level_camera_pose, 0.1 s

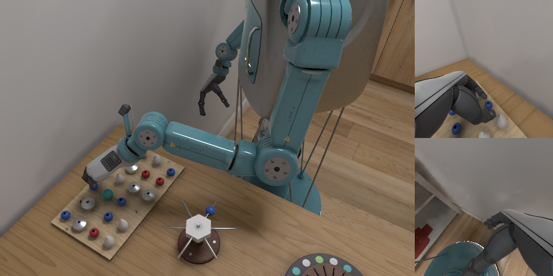R 29 1036 1094, 24 61 -75, -81 56 20, 96, tips 15 -12 123, 21 106 124, 4 106 125. L -274 777 581, -36 86 35, 69 0 72, 17, tips 15 -24 124, 15 -69 126, 7 -43 73. Base. Camera 1598, 0 74 67, 100 0 0
R507759523524561425419556520096t500500500i500500500m500500500 L432694395464586535569500572017t500500500i500500500m500500500 B500500500

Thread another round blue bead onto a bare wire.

L430696393464586535569500572017
